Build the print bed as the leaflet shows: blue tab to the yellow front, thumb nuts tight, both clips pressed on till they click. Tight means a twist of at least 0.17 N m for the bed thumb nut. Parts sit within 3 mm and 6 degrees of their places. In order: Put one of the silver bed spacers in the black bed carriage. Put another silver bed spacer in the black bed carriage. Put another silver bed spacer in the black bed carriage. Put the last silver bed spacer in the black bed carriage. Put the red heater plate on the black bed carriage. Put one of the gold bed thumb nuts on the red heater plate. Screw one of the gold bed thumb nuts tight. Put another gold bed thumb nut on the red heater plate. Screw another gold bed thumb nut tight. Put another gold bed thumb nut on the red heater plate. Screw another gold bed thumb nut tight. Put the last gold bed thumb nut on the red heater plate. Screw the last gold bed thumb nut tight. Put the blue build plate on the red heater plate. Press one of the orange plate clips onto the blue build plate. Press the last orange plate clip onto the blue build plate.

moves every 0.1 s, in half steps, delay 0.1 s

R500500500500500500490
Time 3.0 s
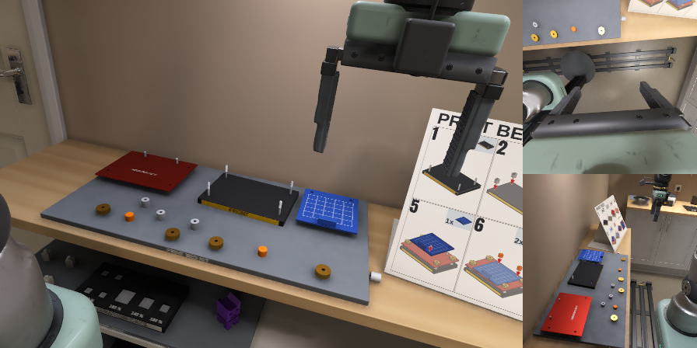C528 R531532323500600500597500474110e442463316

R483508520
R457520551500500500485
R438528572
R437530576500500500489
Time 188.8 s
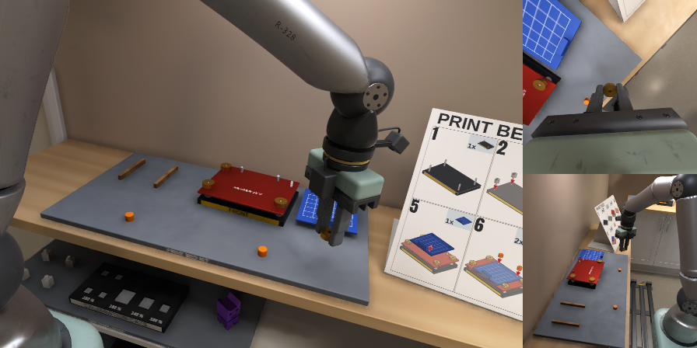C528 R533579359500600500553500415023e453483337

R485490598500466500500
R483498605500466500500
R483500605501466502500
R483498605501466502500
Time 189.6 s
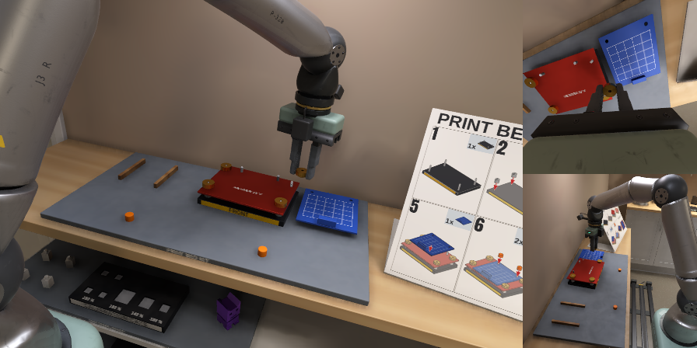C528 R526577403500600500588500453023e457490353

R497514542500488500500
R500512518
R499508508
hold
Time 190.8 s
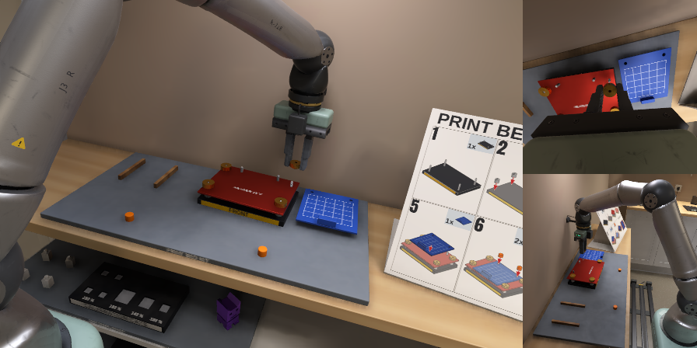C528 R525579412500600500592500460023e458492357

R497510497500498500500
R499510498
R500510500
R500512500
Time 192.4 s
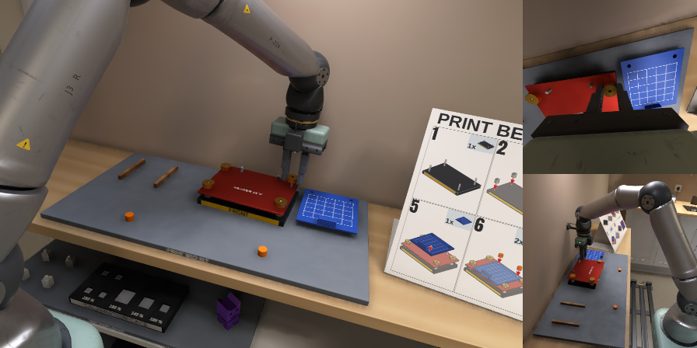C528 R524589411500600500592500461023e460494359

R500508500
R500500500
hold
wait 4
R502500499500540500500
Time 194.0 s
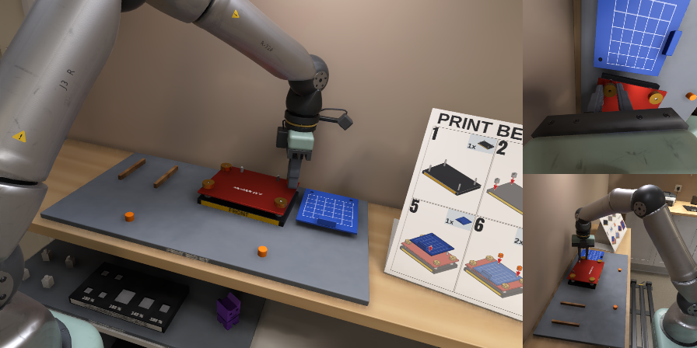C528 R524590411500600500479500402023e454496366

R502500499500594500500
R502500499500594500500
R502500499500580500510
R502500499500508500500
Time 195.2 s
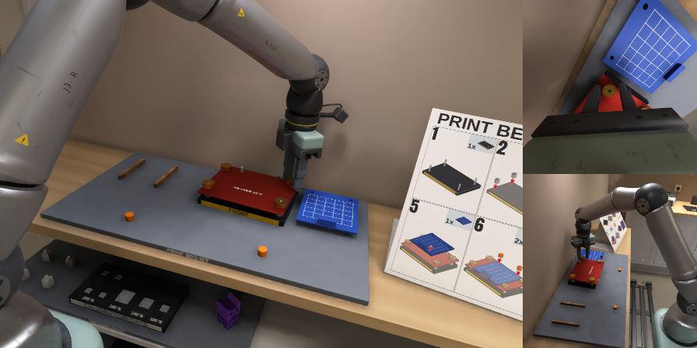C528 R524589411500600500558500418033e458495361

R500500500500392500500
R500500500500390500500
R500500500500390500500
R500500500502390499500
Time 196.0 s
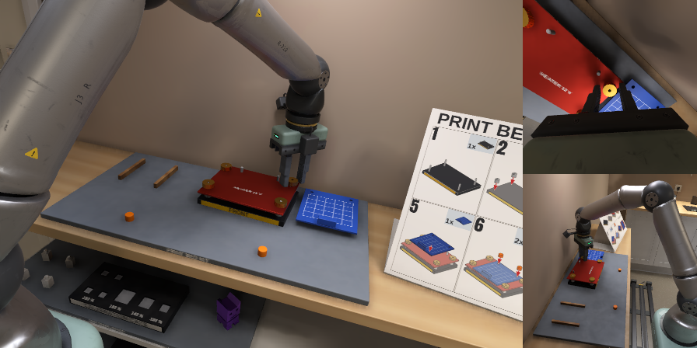C528 R525589411500600500576500566033e466494353

R500500500500406500478
R500500500500484500500
R500500500500566500500e485498516
R500500500500602500500
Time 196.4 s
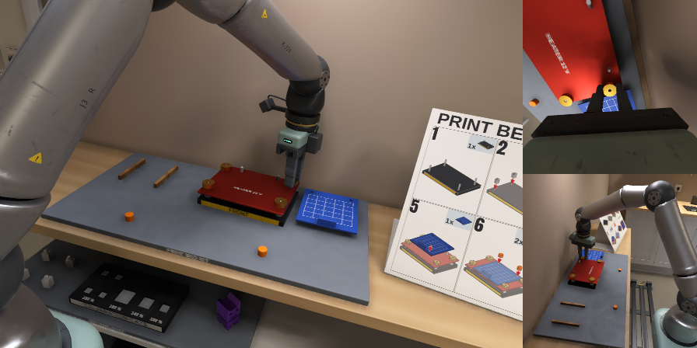C528 R525589411500600500565500576022e466494353

R500500500500610500500
R500500500500610500500
R500500500500610500500
R500500500500610500500
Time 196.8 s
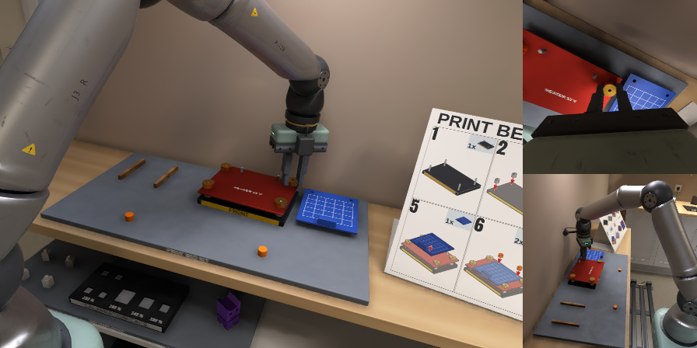C528 R524589411500600500600500503022e462494357

R500500500500610500500
R500500500500610500500
R500500500500610500500
R500500500500610500500
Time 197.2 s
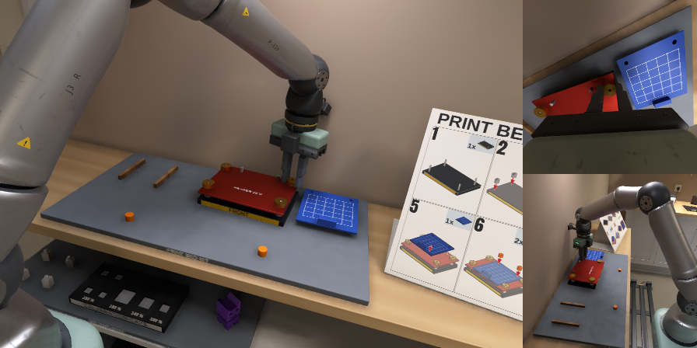C528 R524589411500600500569500427022e459494361

R502500499498610501500
R502500499498610501500
R502500499500608500500
R502500499500608500500
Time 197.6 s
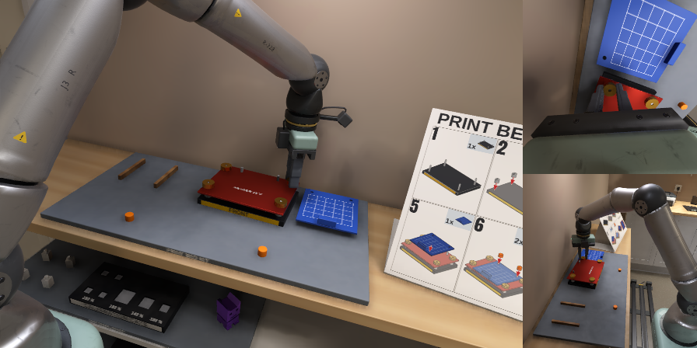C528 R524589411500600500492500400022e455496365

R502500499500610500500
R502500499500610500500
R502500499498602501500
R502500499500564500500
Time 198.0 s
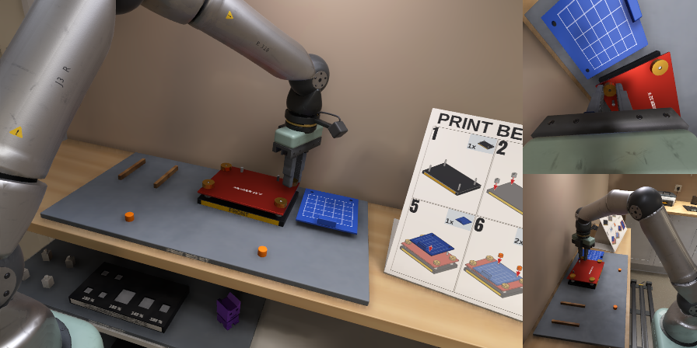C528 R524589412500600501422500437022e451498370

hold
hold
hold
R502500499499454498512
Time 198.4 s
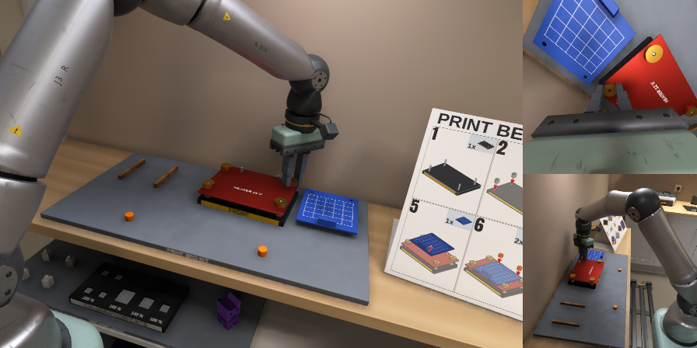C528 R524589412500600501416500445022e451498370

R502500499499408498500
R502500499500392500500e515494481
R500500500500390500500
R498502501500390500500
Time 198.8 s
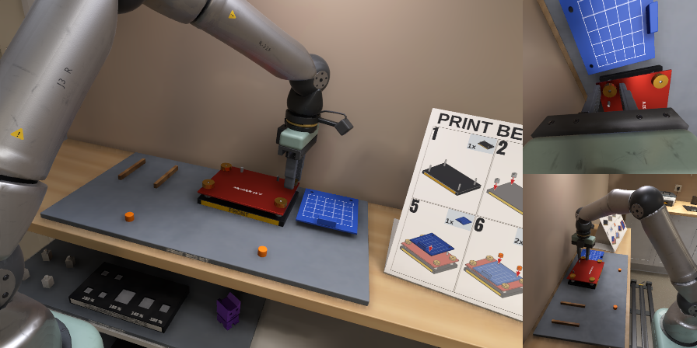C528 R525590411500600500477500403034e454496366

R500500500500392500500
R500500500500392500500
R500500500500392500500
R500500500500392500500
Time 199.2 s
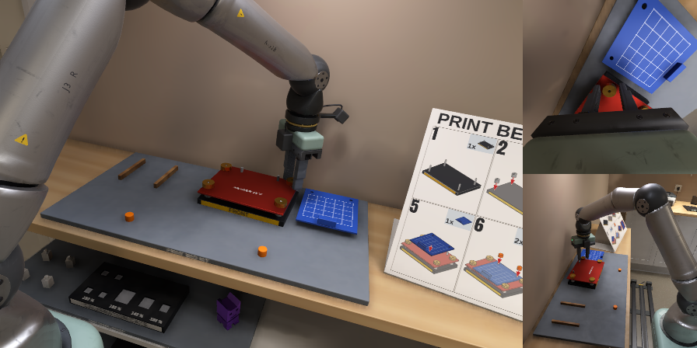C528 R525590411500600500556500417034e458495362

R500500500500390500500
R500500500500390500500
R500500500500392500500
R500500500500392500500
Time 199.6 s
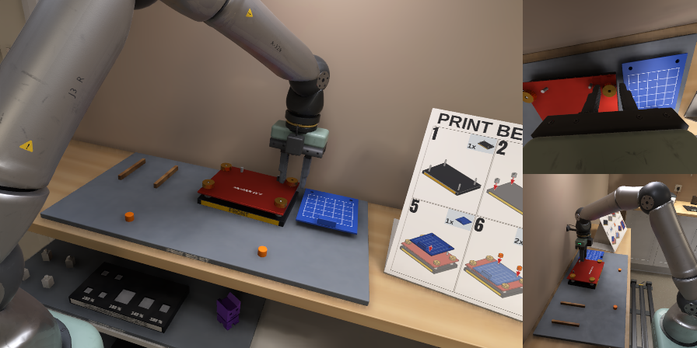C528 R525590411500600500599500486034e462494357

R500500500500392500500
R500500500500392500500
R500500500500392500500
R500500500500392500500
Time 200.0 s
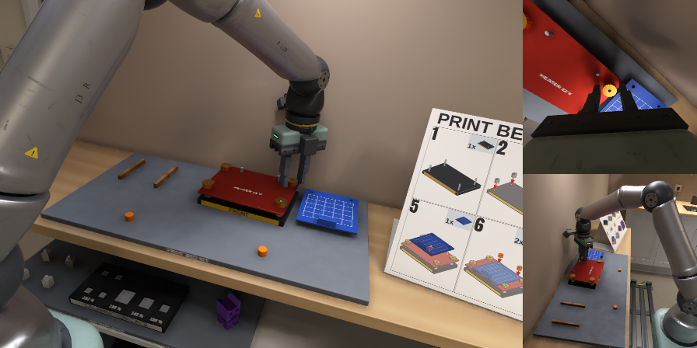C528 R525590411500600500577500564034e466494354

R500500500500392500500
R500500500501392502500
R500500500501390502500
R500500500500392500500
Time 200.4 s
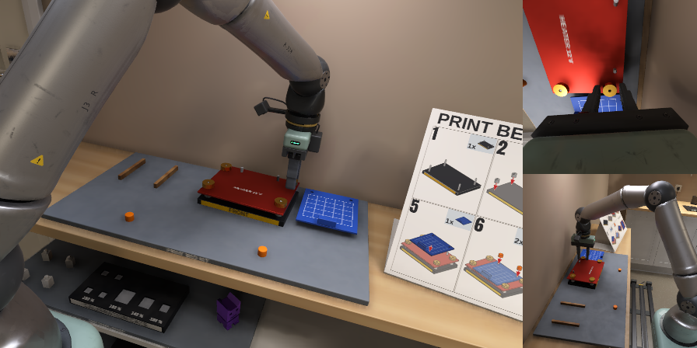C528 R525590411499600500505500600034e470495350

R500500500502406499478
R500500500500484500500
R499500498500566500500
R499500498500604500500
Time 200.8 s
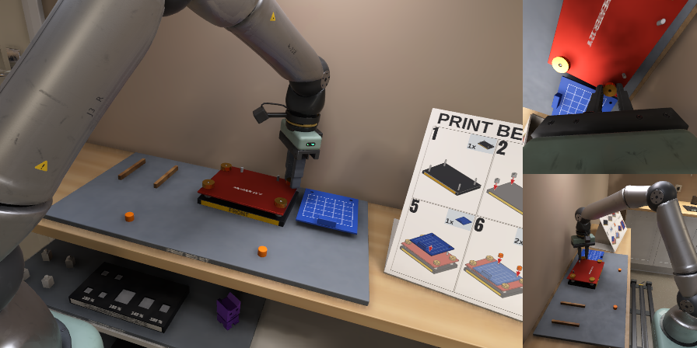C528 R525590411500600500490500599024e470494349

R499500498500610500500
R500500500500610500500
R500500500498610501500
R500500500500610500500
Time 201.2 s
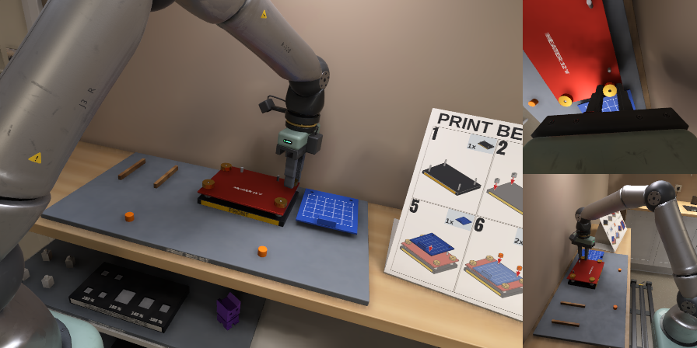C528 R525590411500600500567500574024e467494353

R500500500500608500500
R500500500498608501500
R500500500500608500500
R500500500500610500500
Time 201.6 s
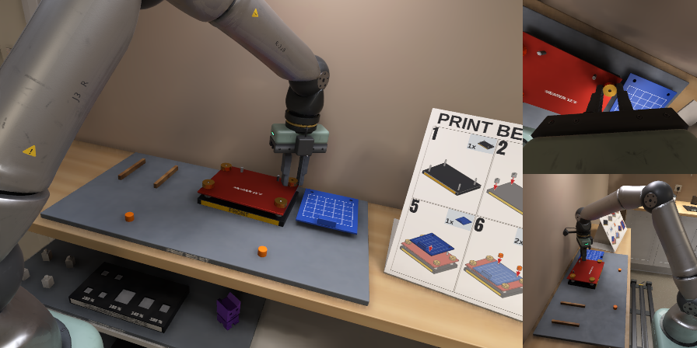C528 R524590411500600500600500501024e463494356

R500500500498610501500e480504526
R500500500498608501500
R500500500500608500500
R500500500500610500500
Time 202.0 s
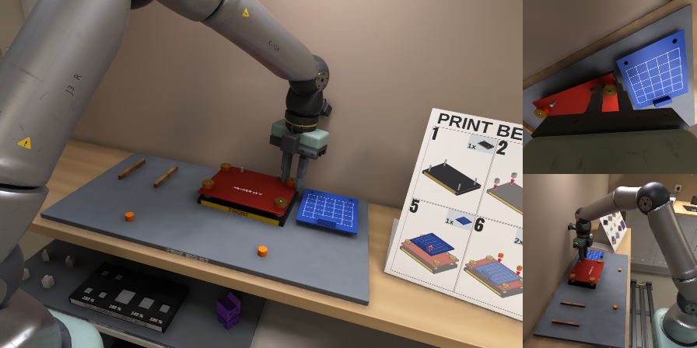C528 R524590411500600500568500426024e458495361

R502500499500608500500
R502500499500608500500
R502500499500610500500
R502500499500610500500
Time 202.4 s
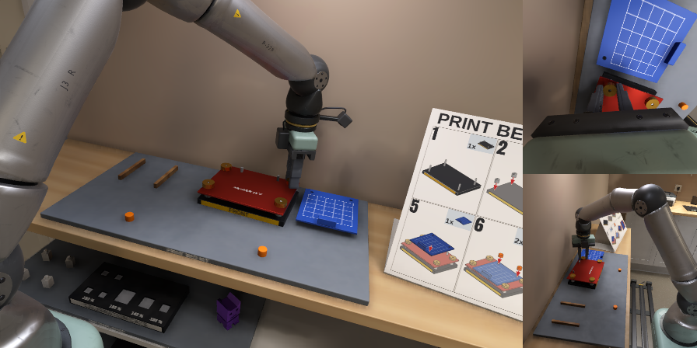C528 R524590411500600500491500400024e455496366

R502500499500608500500
R502500499500608500500
R502500499498602501500
R502500499498562501500
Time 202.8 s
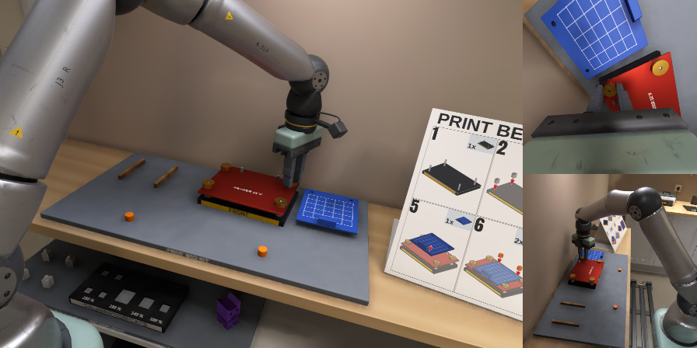C528 R524590412500600501422500438024e451498370

R502500499500522500500
hold
hold
R502500499499452498510
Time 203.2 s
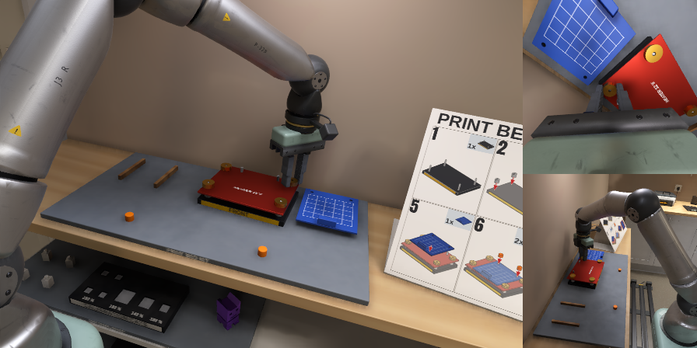C528 R524590412500600501416500446024e451498371

R502500499499406498500
R500500500500392500500
R498500501501390502500
R500500500500390500500
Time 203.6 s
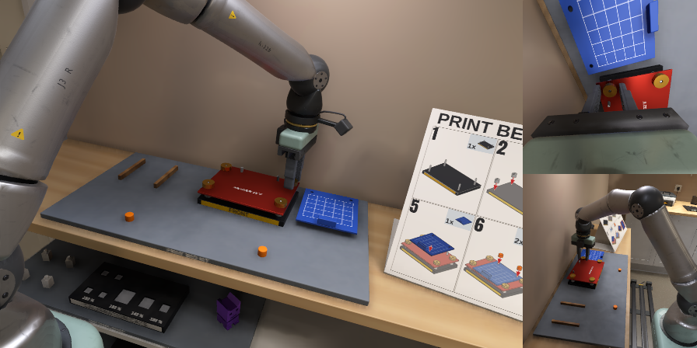C528 R524590411500600500477500403034e455496366

R500500500500392500500
R499500498500392500500
R500500500500390500500
R500500500500390500500
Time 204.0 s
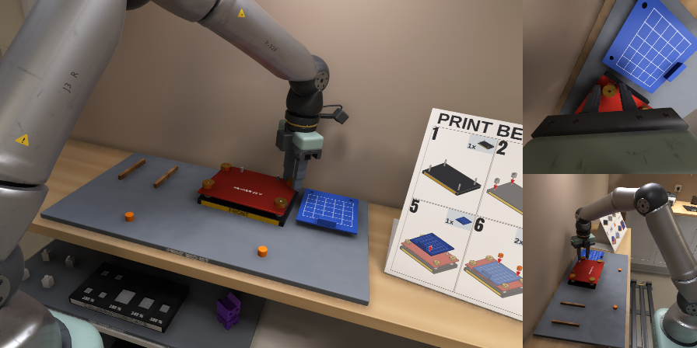C528 R524590411500600500557500418034e458495361

R500500500500392500500
R500500500500392500500
R500500500500392500500
R500500500500392500500
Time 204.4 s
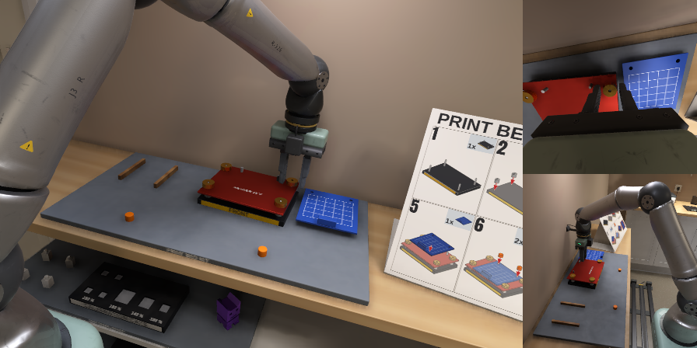C528 R525590411500600500599500486034e462494357

R500500500500392500500
R500500500500392500500
R500500500501392502500
R500500500501390502500e512500487
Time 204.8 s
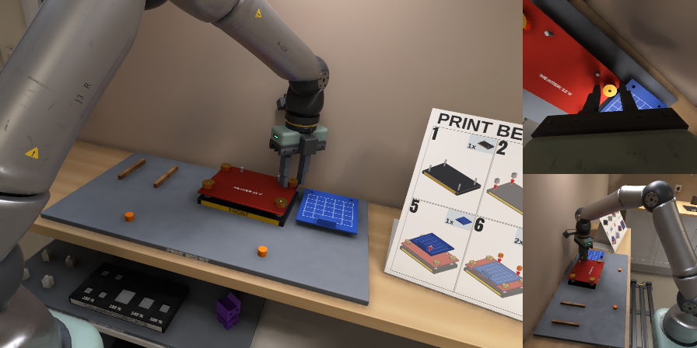C528 R524590411500600500577500564034e466494353

R500500500500390500500
R498500501502392499500
R502500499502392499500
R502500499500392500500
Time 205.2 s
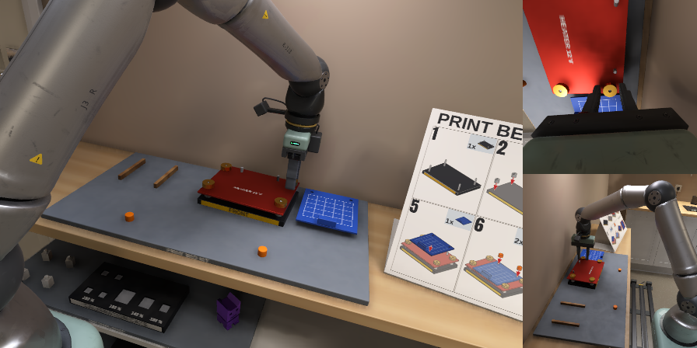C528 R525590411500600500505500600034e469494350

R500500500500406500478
R500500500500484500500
R498500501500566500500
R500500500500602500500
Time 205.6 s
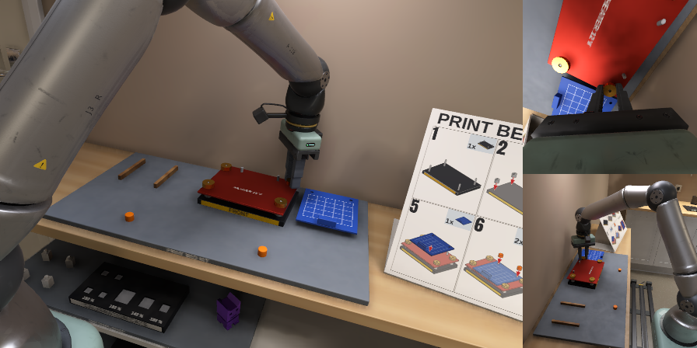C528 R525590411500600500490500600022e470494349

R500500500500610500500
R500500500500610500500
R500500500498608501500
R500500500498608501500
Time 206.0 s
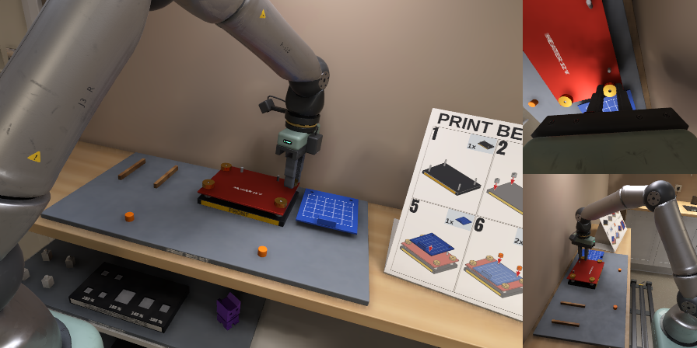C528 R524590411500600500567500574022e466494353

R500500500500610500500
R500500500498610501500
R500500500498608501500
R500500500498608501500
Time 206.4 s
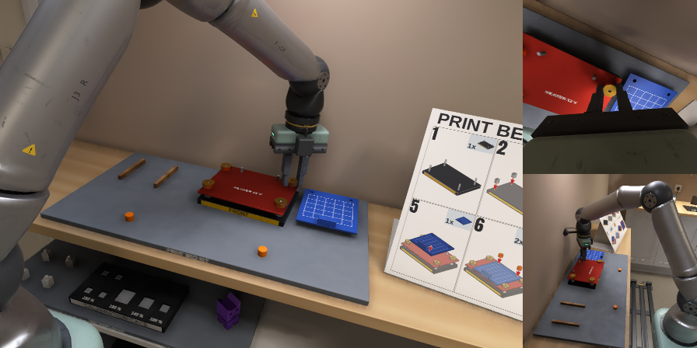C528 R524590411500600500600500500022e462494357

R500500500498608501500
R500500500498608501500
R500500500500610500500
R500500500500610500500
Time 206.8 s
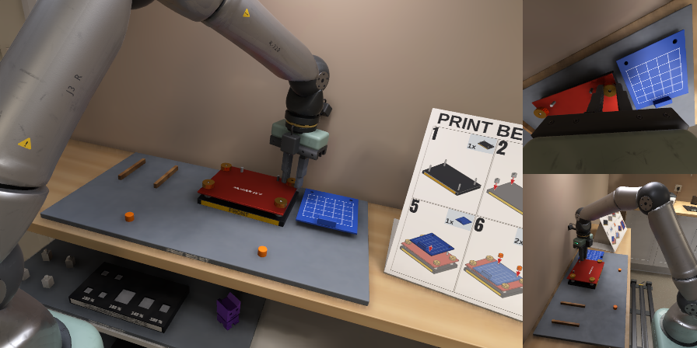C528 R524590411500600500568500426022e459495361

R500500500500608500500
R500500500500608500500
R500500500498610501500
R500500500498608501500
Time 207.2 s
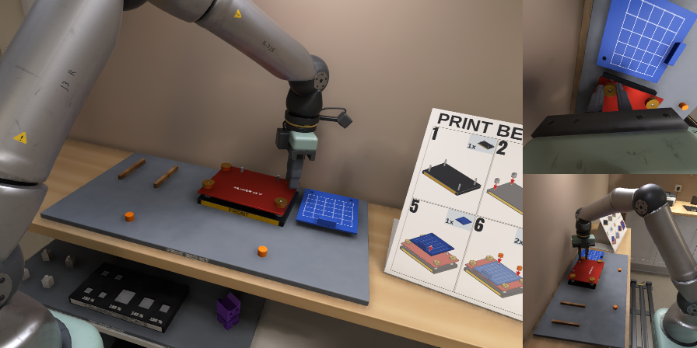C528 R524590411500600500491500400022e455496365

R502500499500608500500
R502500499500608500500
R502500499500602500500
R500500500500564500500e485510519
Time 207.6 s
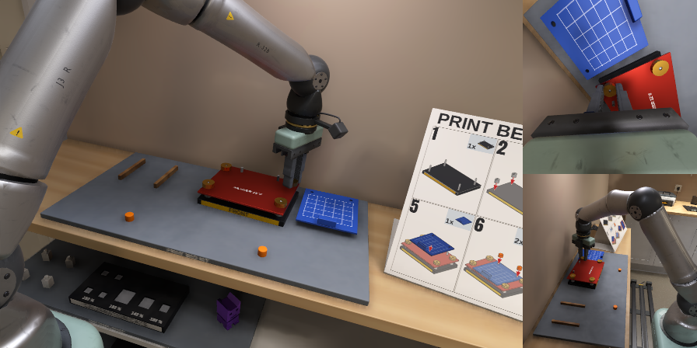C528 R524590411500600501422500437022e451498370

hold
hold
hold
R502500499500454500512
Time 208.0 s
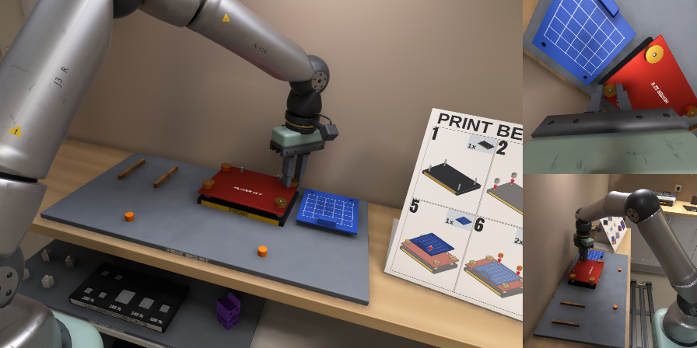C528 R524590411500600501416500445022e450498371

R502500499500408500500
R502500499500392500500
R498500501500392500500
R498500501500392500500
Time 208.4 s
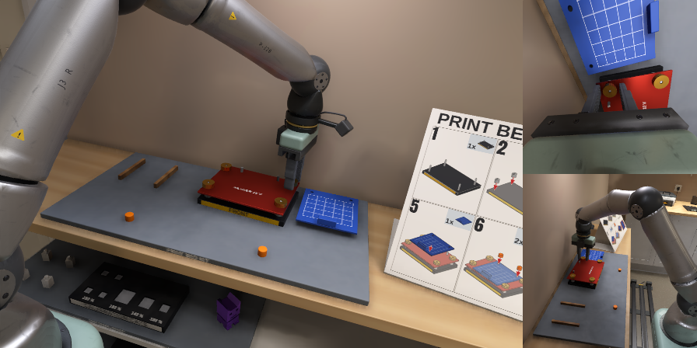C528 R525590411499600500477500403034e454496366

R500500500500390500500
R500498500502390499500
R500500500502392499500
R500500500500392500500
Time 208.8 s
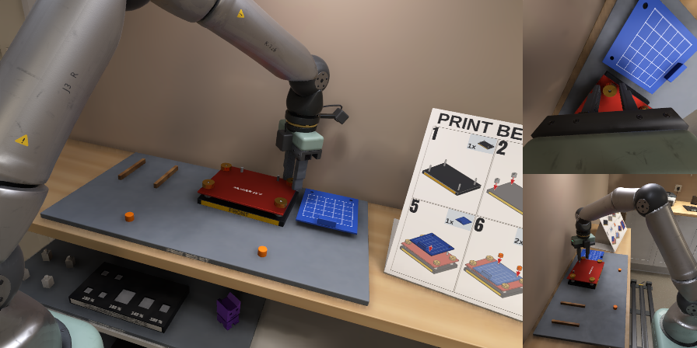C528 R524590411500600501556500417034e458495362

R500500500500392500500
R500500500500392500500
R500500500500390500500
R500500500500392500500
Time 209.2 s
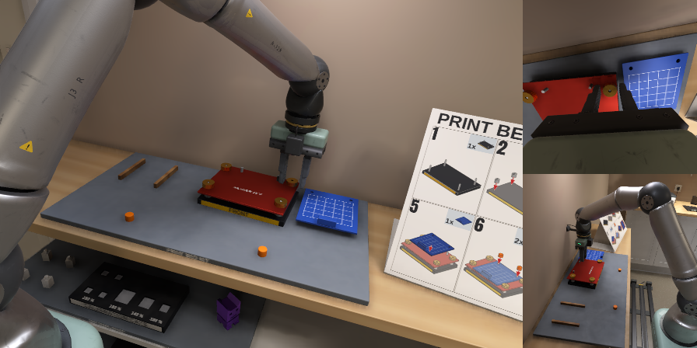C528 R524590411500600500599500486034e462494357

R500500500500392500500
R500500500500392500500
R502500499500392500500
R500500500500390500500
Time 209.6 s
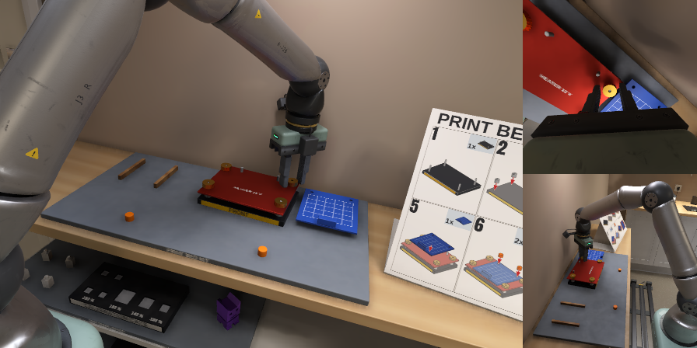C528 R525590411500600500577500564034e466494353

R500500500500392500500
R500500500502392499500
R500500500503392500500
R500500500501392502500
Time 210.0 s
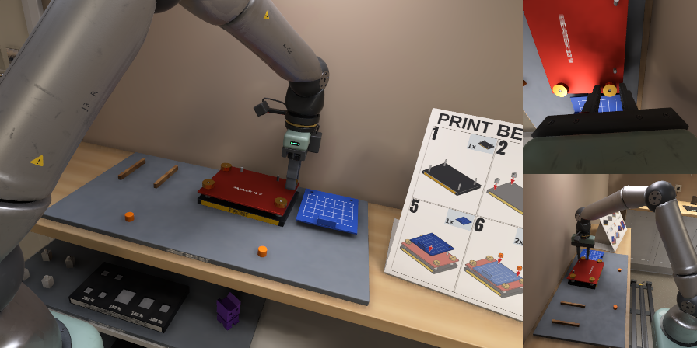C528 R524590411500600500505500600034e470494349

R500500500500406500478
R500500500500482500500
R499500498500566500500
R499500498500604500500
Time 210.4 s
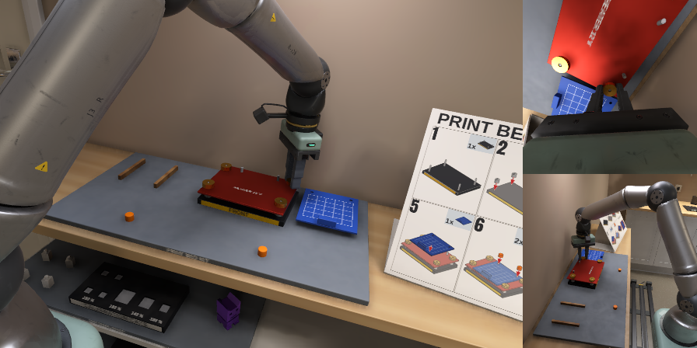C528 R525590411500600500490500599024e470495349

R499500498500610500500
R500500500498610501500
R500500500498610501500
R500500500498610501500
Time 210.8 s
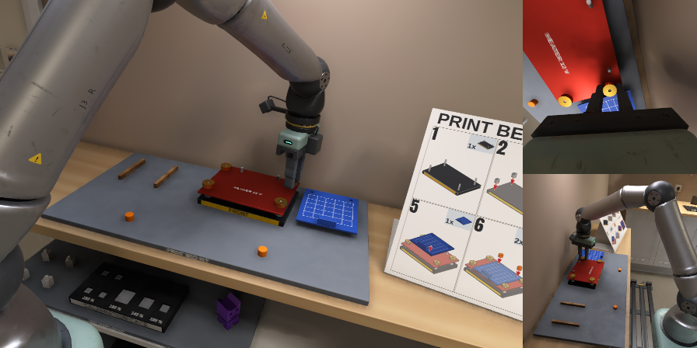C528 R525590411500600501567500574024e467494352

R500500500498608501500
R500500500498608501500
R500500500498610501500
R500500500498608501500
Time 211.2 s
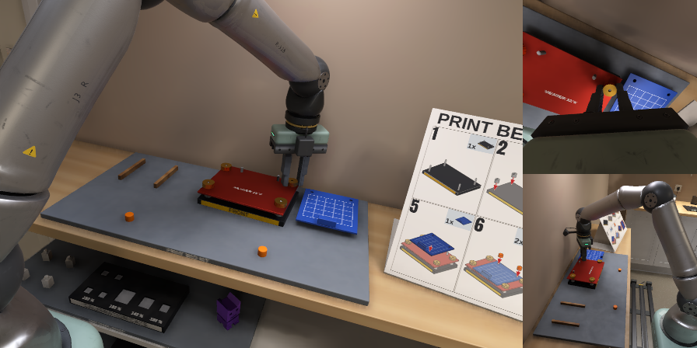C528 R524590411500600501600500500024e463494356

R500500500498608501500e480504526
R500500500498610501500
R501500502500610500500
R501500502500608500500
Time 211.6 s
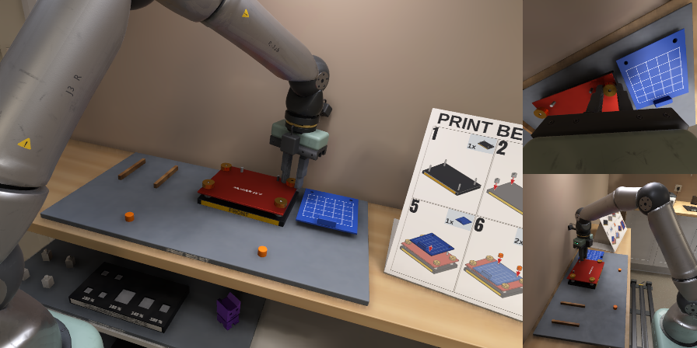C528 R524590411500600500567500426024e459495361

R501500502500608500500
R503500500500608500500
R502500499500608500500
R502500499500608500500
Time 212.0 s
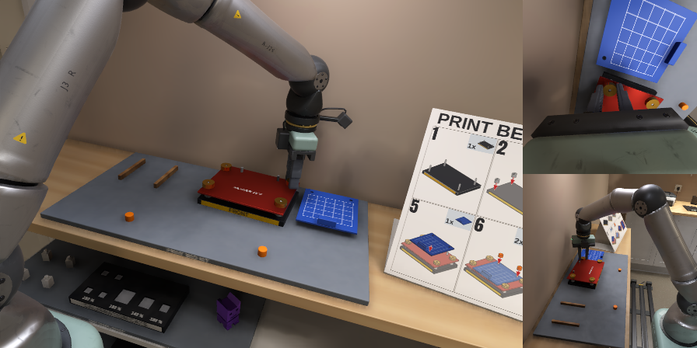C528 R524590411500600500492500400024e455496365

R502500499500610500500
R502500499498610501500
R502500499498602501500
R502500499499562498500
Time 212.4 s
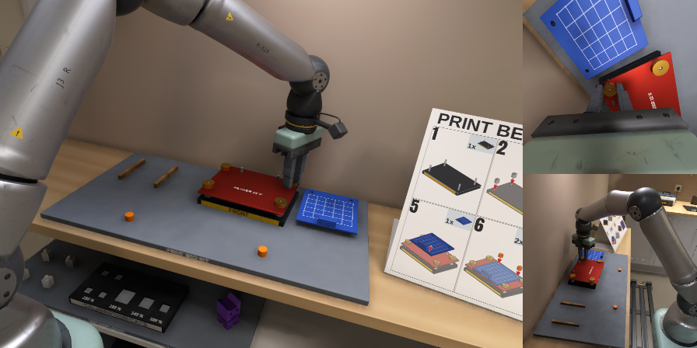C528 R524590412499600501422500438024e451498370

R502500499499522498500
hold
hold
R502500499500452500510
